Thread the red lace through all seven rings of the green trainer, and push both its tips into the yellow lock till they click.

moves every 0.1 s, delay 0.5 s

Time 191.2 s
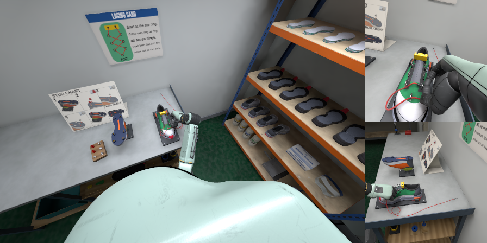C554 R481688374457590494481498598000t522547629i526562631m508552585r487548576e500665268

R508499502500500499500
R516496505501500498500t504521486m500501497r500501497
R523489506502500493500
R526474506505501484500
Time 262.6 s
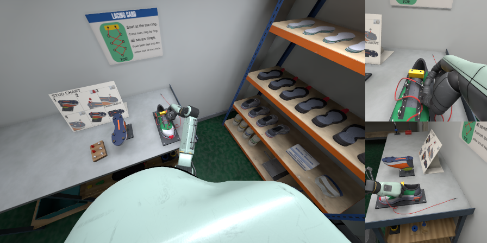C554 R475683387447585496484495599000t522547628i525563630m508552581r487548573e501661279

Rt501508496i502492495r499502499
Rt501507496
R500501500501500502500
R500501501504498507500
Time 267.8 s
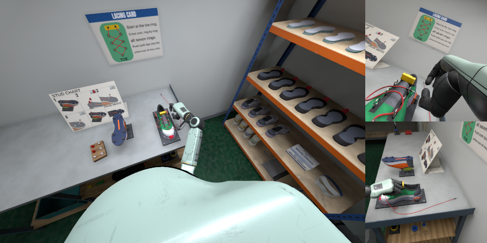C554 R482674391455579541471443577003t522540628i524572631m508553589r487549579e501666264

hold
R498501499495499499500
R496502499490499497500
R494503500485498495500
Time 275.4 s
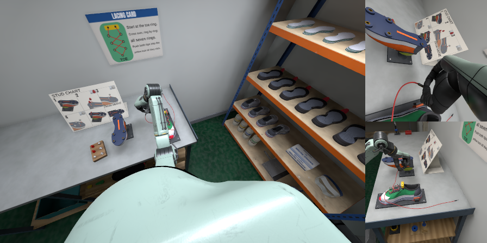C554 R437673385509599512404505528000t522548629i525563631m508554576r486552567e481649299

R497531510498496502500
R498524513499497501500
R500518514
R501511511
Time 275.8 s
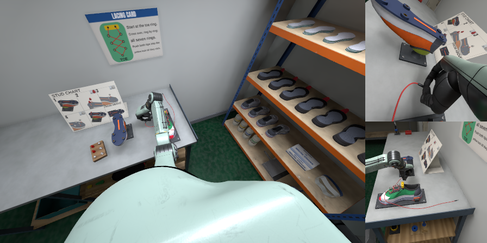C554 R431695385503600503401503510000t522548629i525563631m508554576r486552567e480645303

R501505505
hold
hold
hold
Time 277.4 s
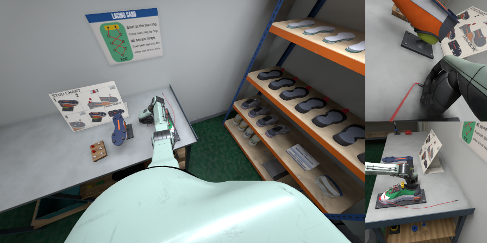C554 R429709391500600500400500504000t522548629i525563631m508554576r486552567e478635314

hold
hold
hold
hold
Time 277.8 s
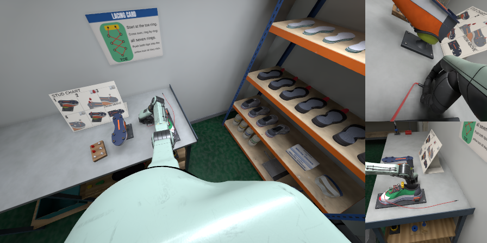C554 R429709391500600500400500504000t522548629i525563631m508554576r486552567e478635314

hold
hold
hold
hold
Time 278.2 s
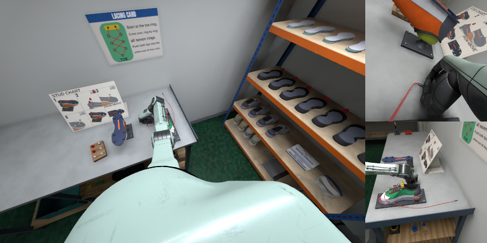C554 R429709391500600500400500504000t522548629i525563631m508554576r486552567e478635313

hold
hold
hold
hold
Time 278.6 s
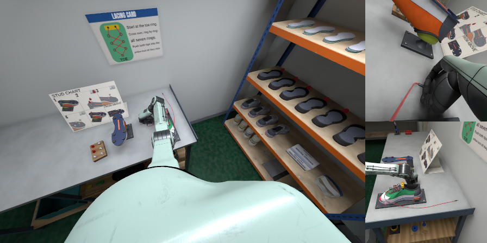C554 R429709391500600500400500504000t522548629i525563631m508554576r486552567e478635313

hold
hold
hold
hold
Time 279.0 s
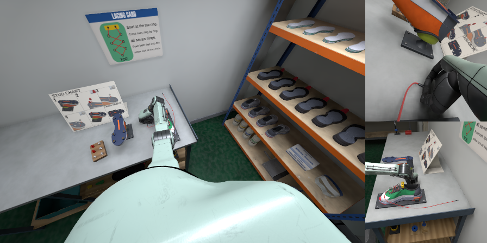C554 R429709391500600500400500504000t522548629i525563631m508554576r486552567e478635313

hold
hold
Rt504516491i503483488
Rt502506497i501493496
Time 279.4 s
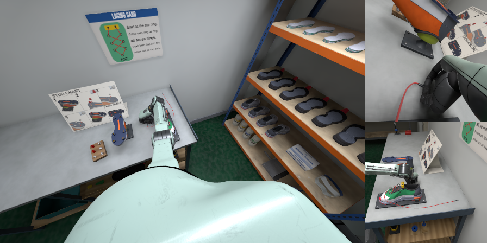C554 R429709391500600500400500504000t522548629i525563631m508554576r486552567e478635313

Rt500499500i499500500
Ri500501500
Rt500499500
Rt500499500i500502500
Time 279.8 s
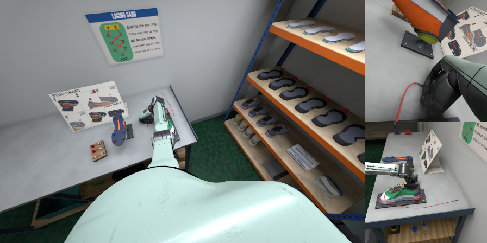C554 R429709391500600500400500504000t522548629i526563631m508554576r486552567e478635313

Rt500497500i500503500
Rt500493500i499509500m500499503r500499503
Ri498511500m500500507r500499506
Rt500497500i498510500m500500507r500499506
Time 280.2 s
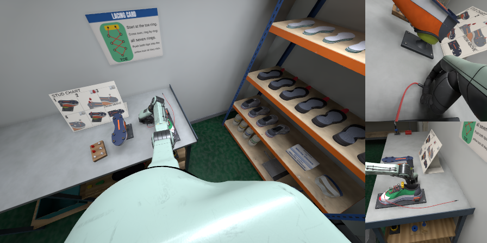C554 R430709391500600500400500504000t522547629i525564631m508554576r486552567e478635313

Rt500499500m500500507r500499506
Ri499503501m500499506r501498505
Ri499503501m499499506r501498505
Rt500504499i500498500m500500502
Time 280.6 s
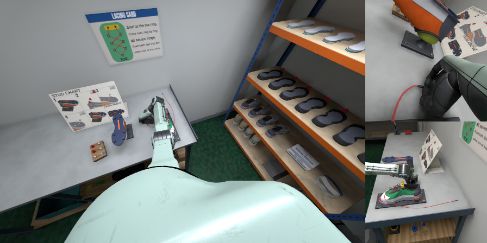C554 R430710391500600500400500504002t522541629i525571630m508553579r486551570e478635313

Rt501507497i501494498m500500497r500500498
Rt502511495i502490496
R500499500t502510496i502491496m500500496r500500496
R500489500t500502499i500497499m500500496r500500497
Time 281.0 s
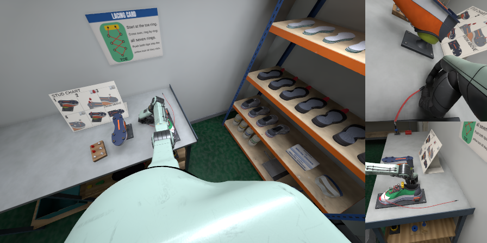C554 R430710391500600500400500504005t522540629i524576630m508552588r487549578e478635313

R500478501500502501500t499490504i499505504m500499504r500499504
R500468503499509502500m500500506
R500463504498516503500
R500460506498521504500
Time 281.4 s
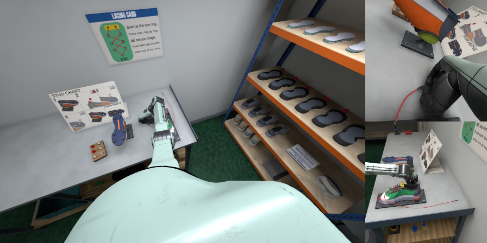C554 R430710391500600500400500504000t524550624i525567627m508552585r487549576e479635313

R500459507498524504500
R502459510498525504500
R504460513497525505500
R508464516497526505500
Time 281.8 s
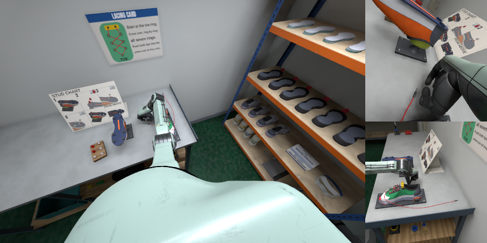C554 R430697392498600499401498517002t523541628i524572630m508552589r487548579e480640309

R511467520498526505500
R514471524498525505500
R516474527498525504500
R518477530498525504500
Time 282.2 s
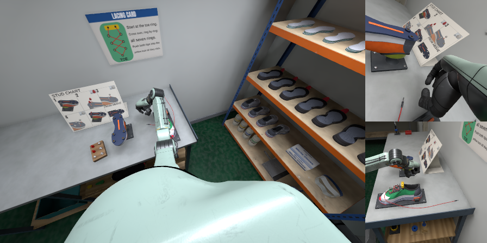C554 R430679397490600498415493552003t523540628i524572631m508552589r487548580e481644305

R520479533499525504500
R522480534499525504500
R522481534498525504500
R522481535498525504500
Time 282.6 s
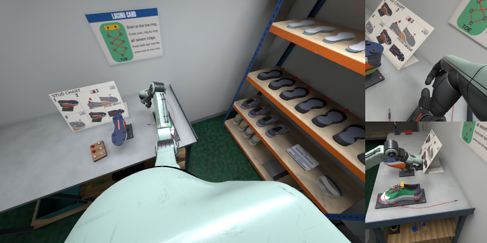C554 R436665407483598500442490581003t523540628i524572631m508552589r487548580e482643307

R522481535499525504500
R522481534499526504500
R521481534498526503500
R521480534498525503500
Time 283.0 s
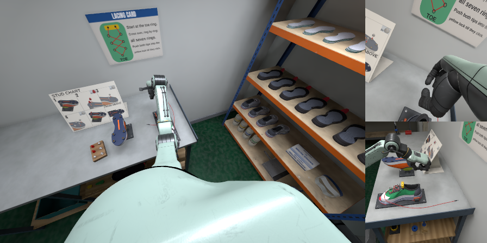C554 R445656422476597504478491597003t523540628i524572631m508552589r487548580e483637313

R521480534499525503500
R520482532499524503500
R517484529499522503500
R514487522499517502500
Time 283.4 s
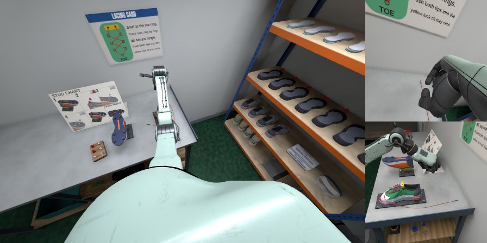C554 R455648438472596511517494598003t523540628i524572631m508552589r487548580e482626321

R509490515500512501500
R505495508500507500500
hold
hold
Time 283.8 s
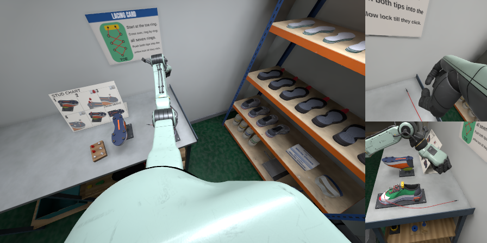C554 R464640452472594518551499586003t523540628i524572631m508552589r487548580e481609331

hold
hold
R500500500 B505500500
B518500500
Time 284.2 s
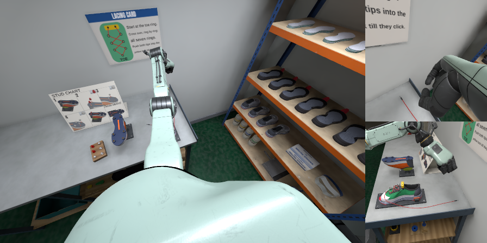C554 R467637456473594521561500579003t523540628i524572631m508552589r487548580e480600334

R499501502 B531500500
B540500499
B543500499
B539500500
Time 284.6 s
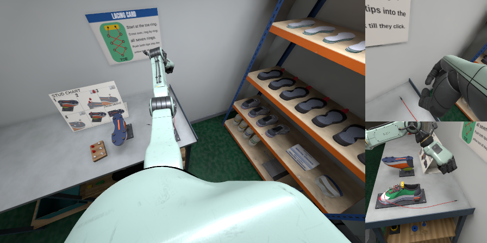C554 R466637457473594521561500579003t523540628i524572631m508552589r487548580e480601335

B528500500
B514500500
hold
hold
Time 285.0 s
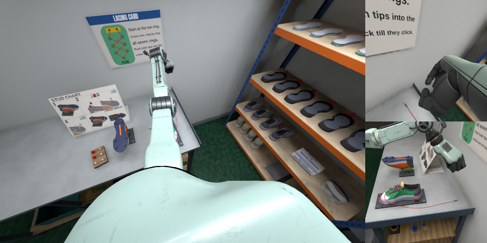C554 R467638456473594521561500579003t523540628i524572631m508552589r487548580e481601334

hold
hold
hold
hold
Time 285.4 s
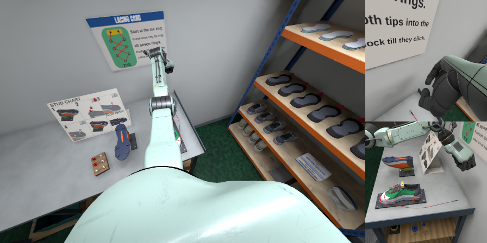C554 R467637456473594521561500579003t523540628i524572631m508552589r487548580e480600334

hold
hold
R500502500
R500507500e500506500
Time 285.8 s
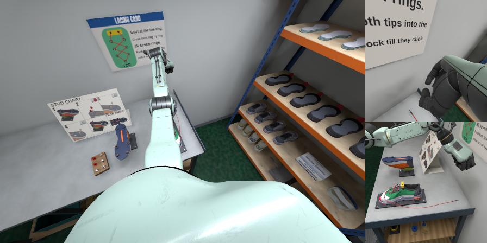C554 R467637456473594521561500579003t523540628i524572631m508552589r487548580e480600334

R500512500e500512500
R500516500e500516500
R500519500e500518500
R500523500e500520500
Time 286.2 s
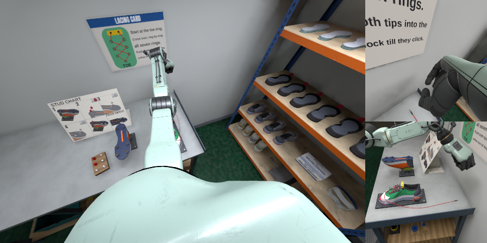C554 R467637457473594521561500579003t523540628i524572631m508552589r487548580e480601335

R500523500e500521500
R500521500e500521500
R500520500e500521500
R500521499e500521500
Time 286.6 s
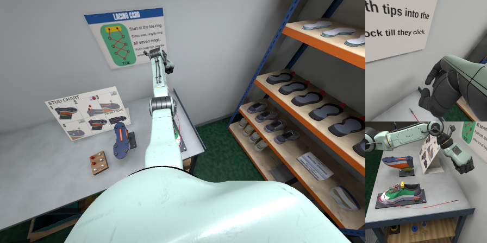C554 R467638457473594521561500579003t523540628i524572631m508552589r487548580e480601334

R500518499e500519500
R499517500e500518500
R499519500e500519500
R500520500e500519500
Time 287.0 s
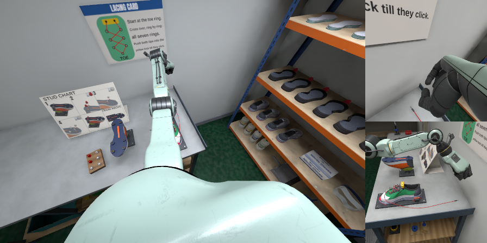C554 R467639457473594521561500579003t523540628i524572631m508552589r487548580e480601334

R500518500e500519500
R500519500e500520500
R500521500e500521500
R500521500e500521500
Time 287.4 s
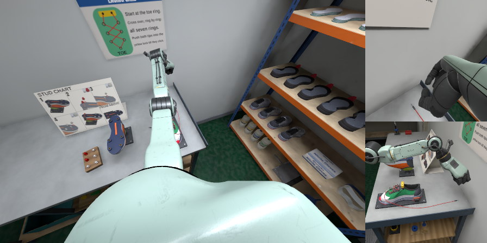C554 R466639457473594521561500579003t523540628i524572631m508552589r487548580e480601334

R500521500e500521500
R500521500e500521500
R500520500e500521500
R500521500e500522500
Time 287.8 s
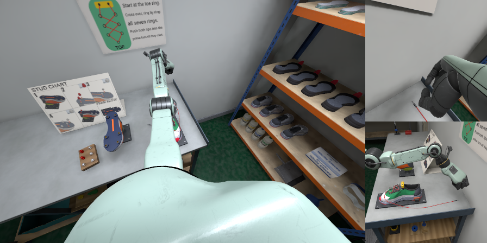C554 R467639457473594521561500579003t523540628i524572631m508552589r487548580e480601334

R500521500e500522500
R500522499e500522500
R500519500e500520500
R500518500e500520500
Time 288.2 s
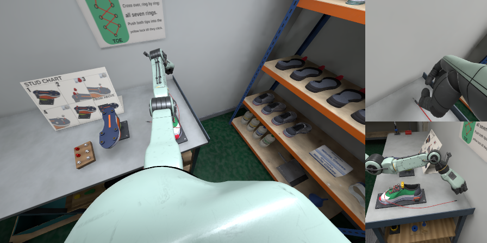C554 R467639457473594521561500579003t523540628i524572631m508552589r487548580e480601334

R500516500e500519501
R500512500e500516500
R500506500e500509500
R500502500
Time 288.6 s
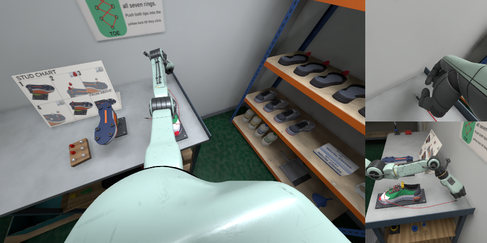C554 R467639457473594521561500579003t523540628i524572631m508552589r487548580e480601334

hold
hold
hold
R499508500500502500500
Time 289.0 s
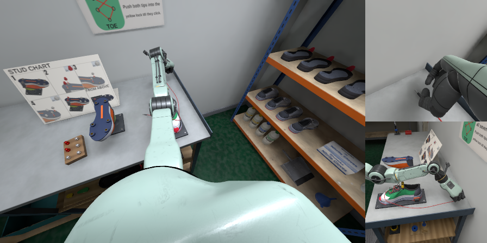C554 R467637457473594521561500579003t523540628i524572631m508552589r487548580e480600334

R498516500500504500500
R498522500500505500500
R498524500500505500500
R499521499500504500500
R498518498
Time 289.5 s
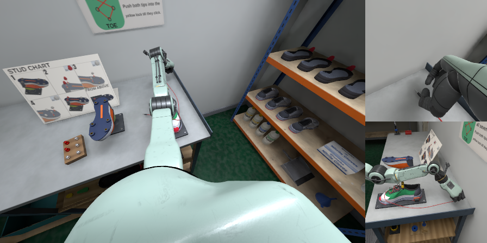C554 R467637457473594521561500579003t523540628i524572631m508552589r487548580e480600334

R498516498
hold
R498513499
hold
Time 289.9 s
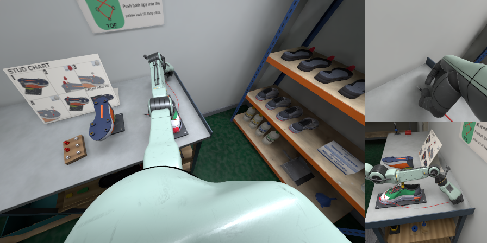C554 R466645457474594523567500575003t523540628i524572631m508552589r487548580e478601334

R497514499
R496519498497500500500
R495523498496500500500
R496521498497500499500
hold
